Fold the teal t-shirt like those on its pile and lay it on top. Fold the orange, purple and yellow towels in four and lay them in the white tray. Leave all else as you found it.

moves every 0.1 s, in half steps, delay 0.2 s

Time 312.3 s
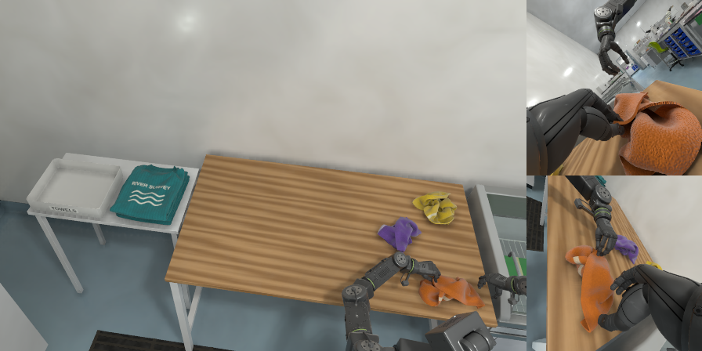C545 R732876467500600500444500583044t513511604i518567605m503568605r489568602l477570592e764819378 L692894491556583496418556506000t513467605i519457606m504457606r489462602l476460592e596860446

L472466506500490504500
L458468513500488506500
L450472516500488506500
L446472516500486506500
L445472518499486508500
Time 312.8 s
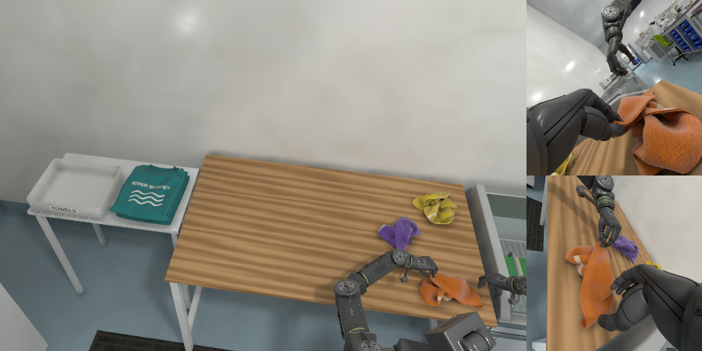C545 R732876467500600500444500583044t513511604i518567605m503568605r489568602l477570592e764819378 L687887493553585499415553501000t513467605i519457606m504457606r489462602l476460592e588855449

L446472516499486508500e449462509
L445470518499486508500
L446472516499484508500
L445472518499484508500
L445472518499484508500
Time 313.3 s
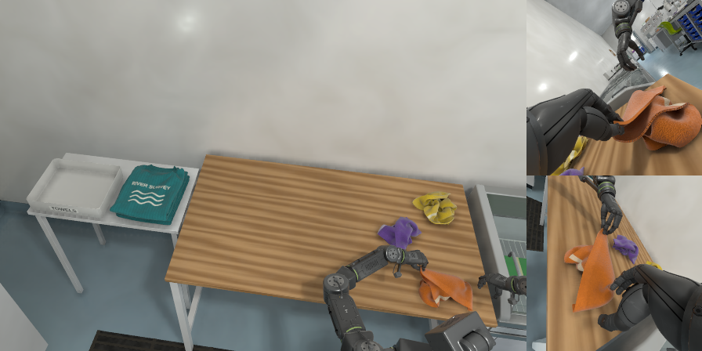C545 R732876467500600500444500583044t513511604i518567605m503568605r489568602l477570592e764819378 L676882497548588504413548492000t513467605i519457606m504457606r489462602l476460592e577849451

L445472518499486508500
L449474518499486508500
L462480512
hold
hold
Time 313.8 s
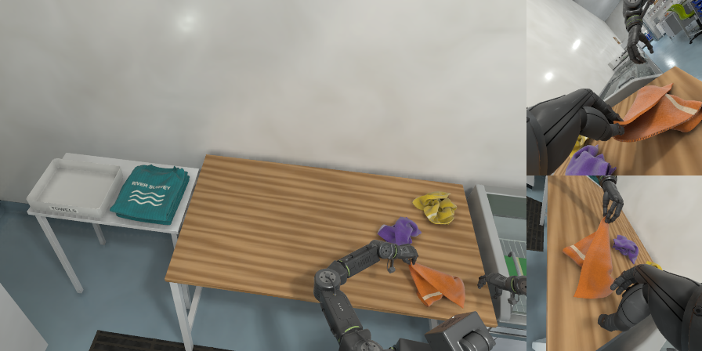C545 R732876467500600500444500583044t513511604i518567605m503568605r489568602l477570592e764819378 L665877501542590508412543482000t513467605i519457606m504457606r489462602l476460592e567841451

L496498498
hold
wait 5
R496502498502500501500r500499500
R486512498509508504500t500505500i500495500m500495500r500495500l500495500
R473524497518516508500
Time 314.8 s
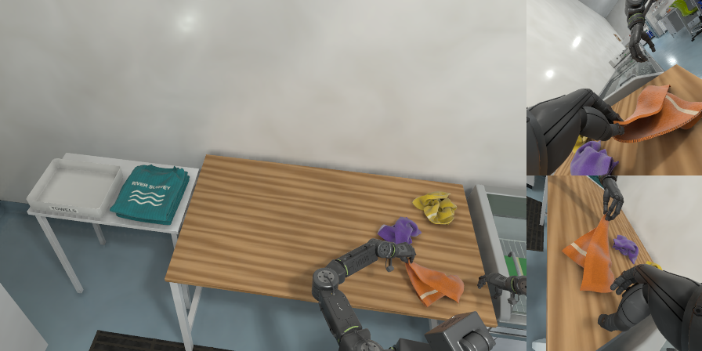C545 R732876467500600500444500583044t513511604i518567605m503568605r489568602l477570592e764819378 L664876502541591509412542481000t513467605i519457606m504457606r489462602l476460592e566840451

R463534495525522513500m500495500r500495500
R458538496531524515500t500503500i500499500m500499500l500498500
R457538495532524516500t501513498i500494499m500497499
R453538493532524518500t500501500i500499500m500499500l500499500
R450538494530522517500t500510498i500494499m500496499
